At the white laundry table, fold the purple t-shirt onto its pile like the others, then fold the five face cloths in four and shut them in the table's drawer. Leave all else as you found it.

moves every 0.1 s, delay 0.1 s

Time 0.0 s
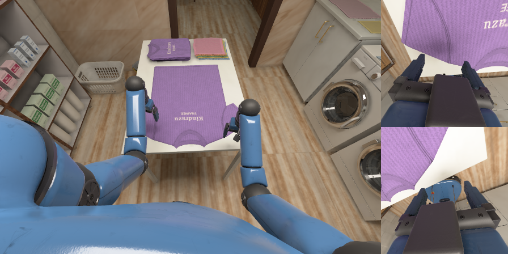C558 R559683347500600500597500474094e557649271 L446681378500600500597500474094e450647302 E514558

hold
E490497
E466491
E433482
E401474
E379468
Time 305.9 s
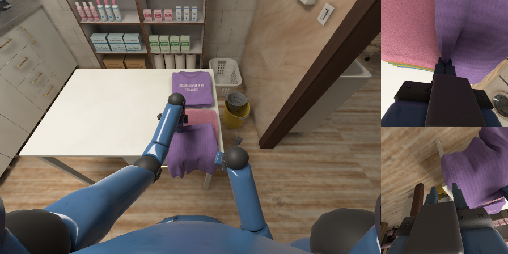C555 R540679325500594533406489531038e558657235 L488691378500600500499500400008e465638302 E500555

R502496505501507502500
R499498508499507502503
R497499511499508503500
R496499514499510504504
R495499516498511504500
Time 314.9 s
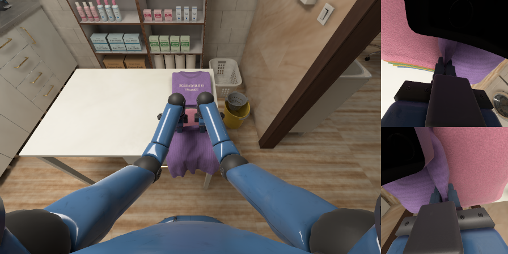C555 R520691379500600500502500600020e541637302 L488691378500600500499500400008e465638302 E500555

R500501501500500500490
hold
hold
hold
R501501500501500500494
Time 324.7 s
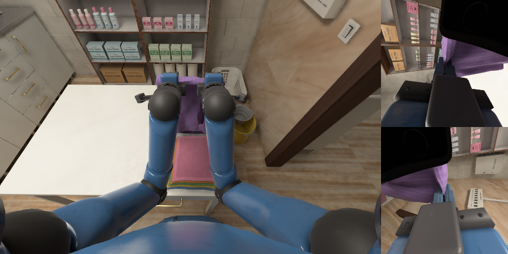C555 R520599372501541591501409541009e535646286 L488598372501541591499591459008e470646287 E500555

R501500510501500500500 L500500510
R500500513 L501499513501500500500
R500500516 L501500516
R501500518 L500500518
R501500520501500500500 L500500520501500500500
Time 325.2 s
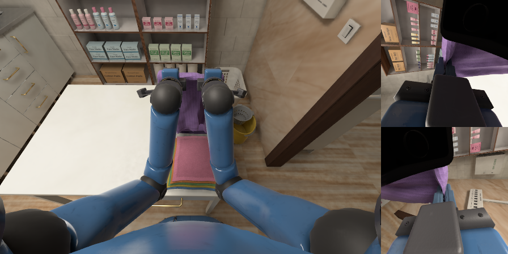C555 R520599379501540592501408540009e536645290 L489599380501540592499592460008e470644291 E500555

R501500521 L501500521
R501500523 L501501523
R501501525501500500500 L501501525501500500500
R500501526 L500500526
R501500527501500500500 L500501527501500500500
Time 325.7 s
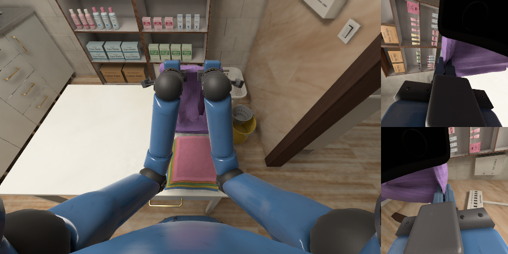C555 R521600392502540592501408540009e537641296 L489600393501539592499592461008e469641297 E500555

R501500528502500500500 L501501528
R501501529 L501501529501500500500
R501501530 L501500530502500500500
R501501530 L501501530
R501500531501500500500 L501501531
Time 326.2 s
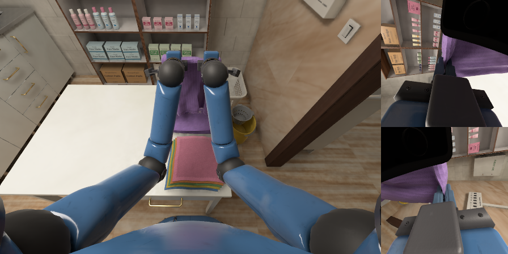C555 R522600409502538592501408538009e538636303 L490600409501538592499592462008e469635304 E500555

R501500531 L500500531
R501501531502500500500 L501500531501500500500
R501501531 L501501531502501500500
R501500531 L501501531
R501500530501500500500 L501500530501500500500
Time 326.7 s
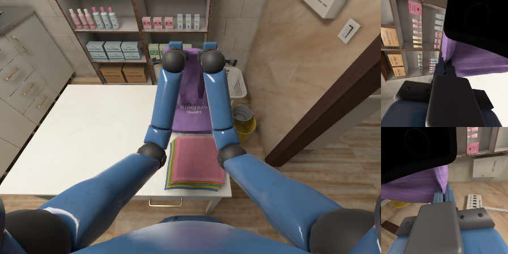C555 R523601426502537593501407537009e538628312 L491601427502537593499593463008e469627313 E500555

R501501529 L501500530
R501501529501500500500 L501500529501500500500
R501500529 L501500528
R501500527501500500500 L500500527501500500500
R500500526 L500500526502500500500
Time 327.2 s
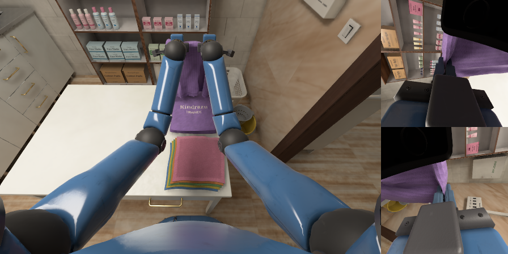C555 R524602443502536593501407536009e538618320 L491602444502536593499593464008e470616321 E500555

R500500525502500500500 L501500525
R501499523 L501500523
R501499521 L501500522
R501499519 L501500520
R501500518 L501500518501500500500
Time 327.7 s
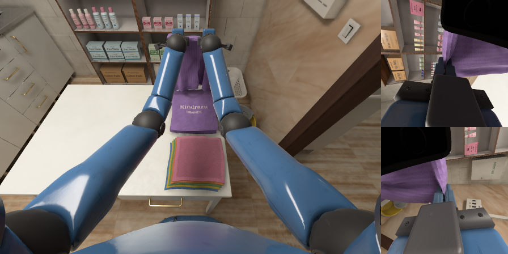C555 R524603456502535594501406535009e539605327 L492603457502535594499594465008e470602329 E500555

R500500516501500500500 L500499516
R500499514 L500499513
R500499511 L500499511
R500499508 L500499508
R500499505 L500499505501501500500
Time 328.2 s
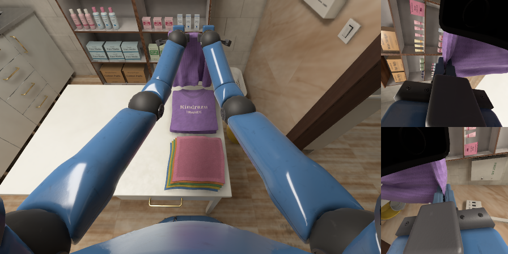C555 R525603465502534594501406534009e539594332 L492603465502534594499594466008e471588333 E500555

R500499502 L501499503
R500499501
hold
L500500499
hold
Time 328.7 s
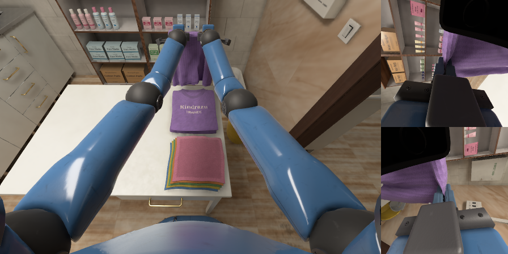C555 R525603466502534594501406534009e539591333 L492603467502534594499594466008e471585334 E500555

hold
R500501499 L500501499
R500503499 L500503499
R500505499 L500505499
R500507499 L499507500
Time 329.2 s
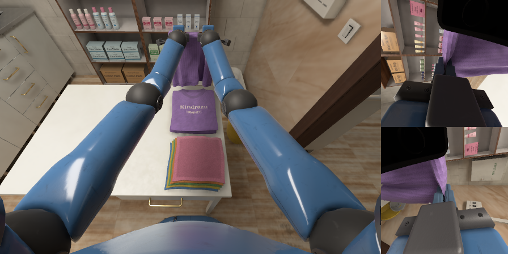C555 R525604466502534594501406534009e539592332 L492604467502534594499594466008e470586334 E500555

R500509499 L499508500
R499509499 L499508499
R499508499 L500508498
R500507497 L500508497
R500507495500500500500 L500508495499500500500
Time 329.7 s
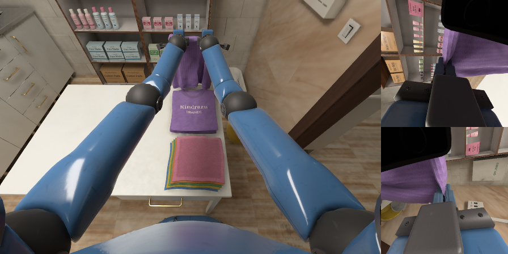C555 R524610465502534594501406534009e539594332 L492610466502534594499594466008e470588333 E500555

R500508493499500500500 L500508493
R500508492 L500508492499500500500
R500509491499500500500 L500509491
R500510490499500500500 L500510490499500500500
R500511489499500500500 L500511489
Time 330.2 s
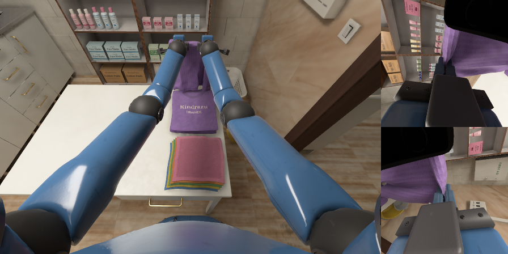C555 R524615462502536593501407536009e539603328 L492615463502536593499593464008e470599330 E500555

R500511488499500500500 L500511488499500500500
R500512487499500500500 L500513487498499500500
R500514486499500500500 L500514486
R500516484498500500500 L500515484499500500500
R500517482498500500500 L500517482498500500500
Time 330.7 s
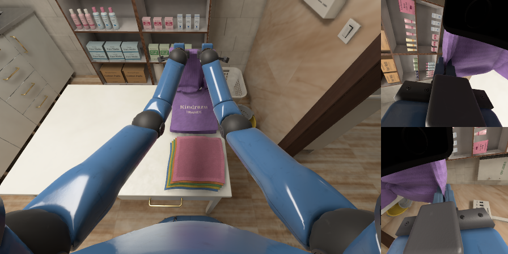C555 R524622455502539592501408539009e539614323 L492622456502539592499592461008e469611324 E500555

R500517480498500500500 L500517481498500500500
R500518479 L500518479
R501518479499500500500 L500518478499500500500
R501519478498500500500 L500519478498500500500
R500519477498500500500 L500519477498500500500
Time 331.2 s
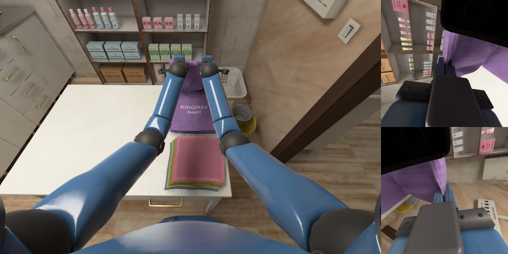C555 R524632444502542591501409542009e540627313 L492632445502542591499591458008e468625315 E500555

R500520477498500500500 L500520477498500501500
R500520477 L500520477498500501500
R500519477499500500500 L500520477
R500519477498500500500 L500519477499500500500
R500519478 L500518478
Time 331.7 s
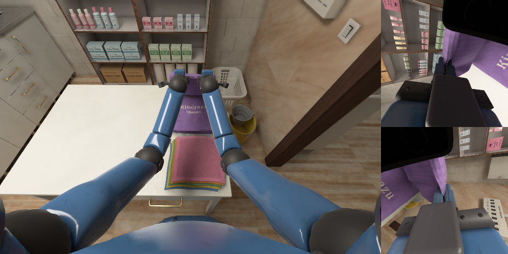C555 R524644431502545589501411545009e542637302 L492644432502545589499589455008e466636304 E500555

R501519479499501500500 L501518479499500500500
R501518480 L501519480
R500518480499500500500 L500519480499500500500
R500519479 L500519479
R500520478499500500500 L500519478499500500500
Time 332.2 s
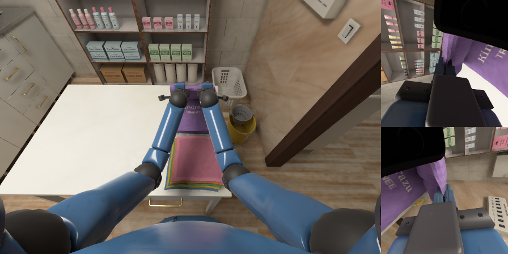C555 R524654420502547588501412547009e543645291 L492654420502547588499588453008e464644294 E500555

R500520477 L500520477
R500520477499500500500 L500521477499500500500
R500520477 L500521477
R500520478 L500520478499500500500
R500520478499500500500 L500519478
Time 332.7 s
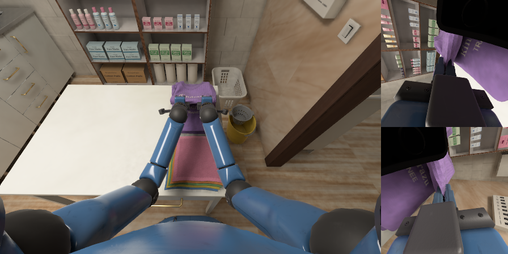C555 R524665407502548587501413548009e546651279 L492666408502548587499587452008e461650282 E500555

R500519479 L500518479
R500517480 L500518480499500500500
R501516481 L500517481
R501515482 L500515482
R500514484 L500513484
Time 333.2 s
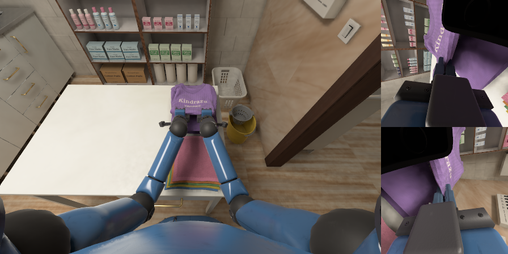C555 R524675396502549587501413549009e548655269 L491676397502550587499587450008e458654272 E500555

R500511486499500500500 L501510486
R500509487 L501509488
R500507489 L500508489
R500506490 L500507490
R501505491 L500506491
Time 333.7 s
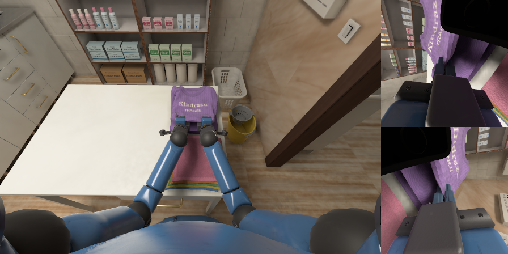C555 R524681389502550587501413550009e550656263 L491681390502550587499587450008e456656266 E500555

R501506491 L500505491
R500505492 L501503492
R500504493 L501503493
R500502495 L500503495
R500501497 L500502497
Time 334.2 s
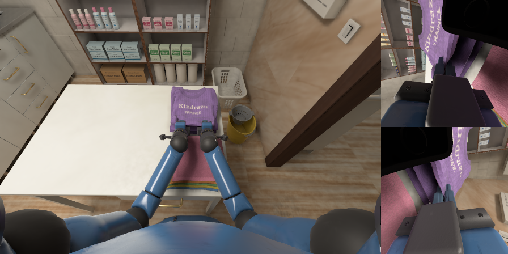C555 R524684385502550587501413550009e551657259 L492684386502550587499587450008e455656263 E500555

R500500498
hold
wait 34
R500500500500500500510 L500500499500500500505
hold
R500499499500500500520 L500500499500500500520
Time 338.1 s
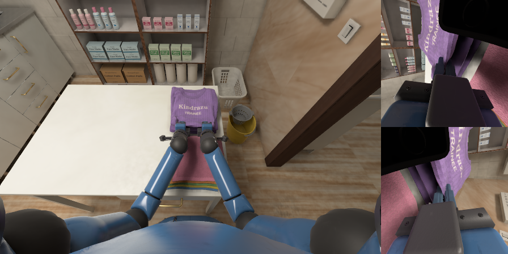C555 R524684385502550587501413550009e551657259 L492684385502550587499587450008e455656263 E500555

R500499499
hold
hold
R500500500500500500510 L500499500500500500510
hold
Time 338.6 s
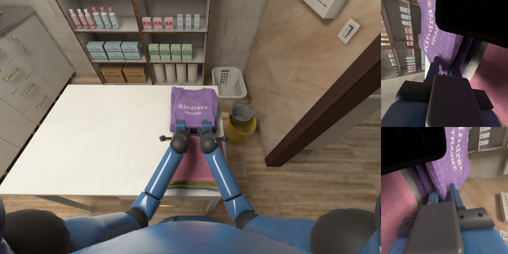C555 R524684385502550587501413550038e551657259 L492684385502549587499587451038e455656263 E500555

R500502499
R500501499
hold
L500500499
R500500498
L500500498
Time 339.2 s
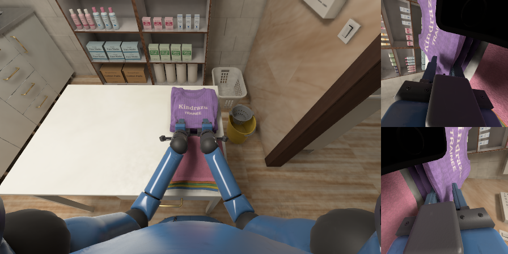C555 R524684384502550587501413550038e551657258 L492684385502550587499587450038e455656262 E500555

R500500497
R500499495 L500499496
R500498493 L500498493
R500496491 L500496490499500500500
R500495489 L500495488
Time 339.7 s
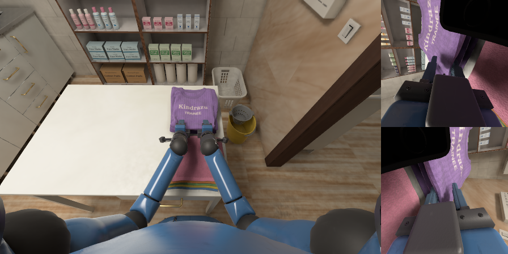C555 R524683381502550587501413550039e552657256 L492683382502550586499586450038e454657260 E500555

R500494486499500500500 L500494486
R500494484 L500494484499500500500
R500494484499500500500 L500495484
R501495483499500500500 L501495484499500500500
R501496484499500500500 L501496484498500500500
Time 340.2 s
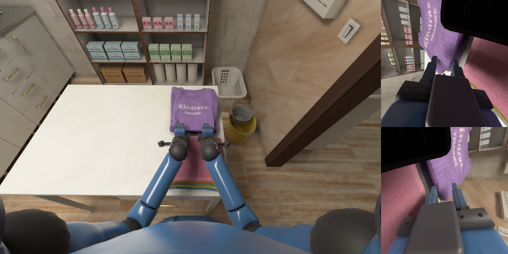C555 R524680373502552586501414552039e554658249 L492680373502552586499586448038e451658254 E500555

R501497484498500500500 L501496484498500500500
R501497485496500500500 L501497484497500500500
R502498485494500500500 L502498484495500500500
R502498484492500500500 L502499484492500500500
R503498483490500500500 L502499484489500500503
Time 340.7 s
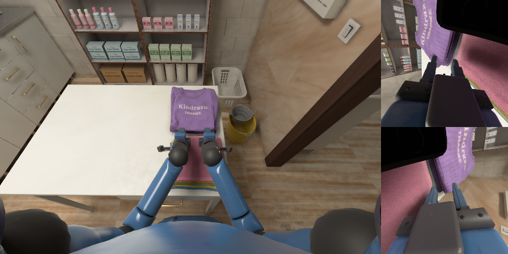C555 R525679364502559581501419559039e556658245 L492679364502559581499581441038e449658250 E500555

R504499484488500500500 L503498484488500500500
R504500484486500500503 L504499484487500500500
R504499484486500500500 L504499484486500500500
R504498485486500500500 L503499484485500500500
R504499485486500500500 L503499485486500500500
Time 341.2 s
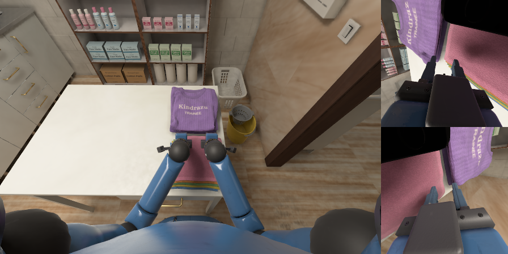C555 R527678355501577564501436577042e555658247 L494678355502577563498563423041e452658254 E500555

R504500485486500500500 L503500486487500500500
R504501486487500501500 L503501486487500500503
R504503486487500500500 L503503486486500501500
R504506486486501500500 L503505486485500500500
R504507486485501500503 L503507486485500500504
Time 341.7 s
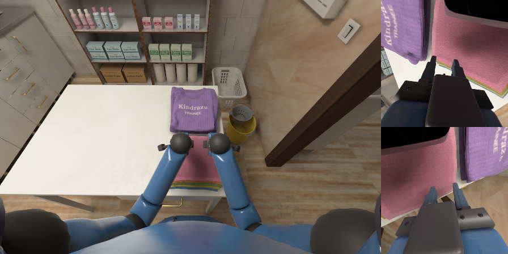C555 R529680347501591542502458591042e553658253 L495680347501591541498541409041e455657261 E500555

R504508486485500500500 L502508487485500500500
R503508487486500500504 L502509487486500500500
R503509489487500500500 L502508489488500500500
R503507491490500500500 L502507490490500500500
R502505493493500500500 L501505493493500500500
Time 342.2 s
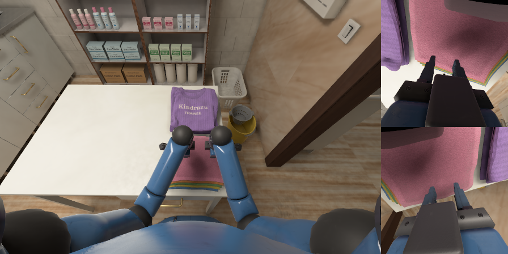C555 R531684340500598518502482598046e552657259 L497684341501598518498518402045e458655266 E500555

R501503496495500500500 L501503496495500500500
hold
R500500499 L500500500
hold
hold
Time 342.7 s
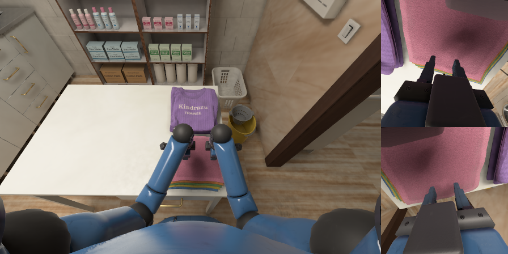C555 R531685339500599514502486599046e552657260 L497685340501599514498514401045e459655267 E500555

R500501500499500500500 L500501500499500500500
R500503500497500500500 L500503500497500500500
R499505500496501500500 L500506500496501500500
R499507499495502500500 L500508500495501500500
R499509498494501500500 L500509500494501501500
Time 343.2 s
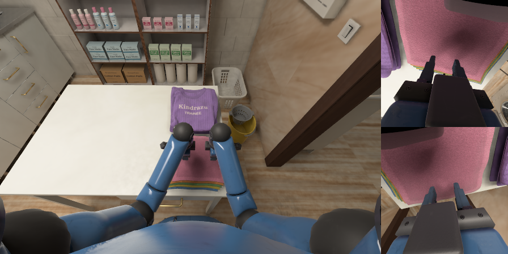C555 R531687339501600508504492600046e551656262 L497687340501600508497508400045e459655269 E500555

R499509499494501500500 L501508500494501501500
R499508499495501500500 L501507500495501500500
R499507499497501500500 L500507500497501500500
R500506499 L500506500498501500500
R500504500 L500504500
